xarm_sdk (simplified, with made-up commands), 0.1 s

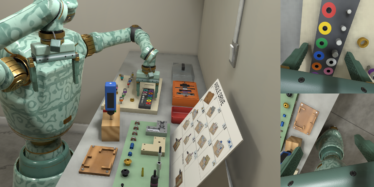R 378 -316 312, 1 0 -100, -53 -84 0, 110. L 436 286 51, 0 1 -100, -96 -28 0, 78. Base. Camera 904 -939 631, -35 85 -40, 92 40 4
right.set_servo_cartesian([378.2, -316.0, 311.8, -179.8, -0.3, -32.3])
right.set_gripper_position(850)
left.set_servo_cartesian([435.7, 286.2, 51.0, 179.9, 0.4, -73.9])
left.set_gripper_position(606)
base.move(0.0, 0.0, 0.0)

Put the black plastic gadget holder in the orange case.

right.set_servo_cartesian([378.0, -316.0, 311.9, -179.8, -0.3, -32.3])
left.set_servo_cartesian([436.2, 286.2, 38.5, 180.0, 0.3, -73.9])
base.move(0.1, -0.1, 0.0)
